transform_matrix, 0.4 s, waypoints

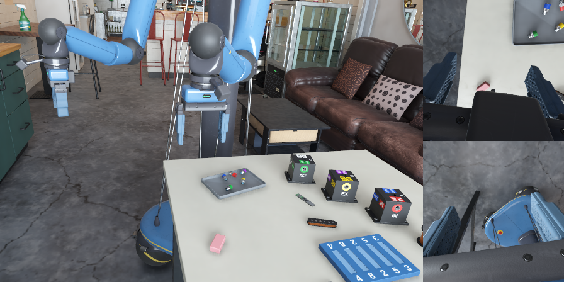R 537 -230 149, 5 1 -100, -53 -85 -4, 94. L 539 267 172, 2 0 -100, -69 73 -1, 94. Base. Camera 1153 594 463, -83 -40 -40, -46 89 6
right matrix: 0.848 -0.527 0.052 0.537 -0.528 -0.849 0.011 -0.230 0.038 -0.037 -0.999 0.149; gripper: 0.094
left matrix: -0.727 -0.686 0.021 0.539 -0.687 0.727 0.000 0.267 -0.016 -0.014 -1.000 0.172; gripper: 0.094
base: 0.000 0.000 0.000

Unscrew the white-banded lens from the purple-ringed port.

right matrix: 0.848 -0.527 0.051 0.537 -0.528 -0.849 0.011 -0.230 0.038 -0.037 -0.999 0.148
left matrix: -0.400 -0.900 0.172 0.509 -0.905 0.417 0.081 0.307 -0.145 -0.123 -0.982 0.176; gripper: 0.091
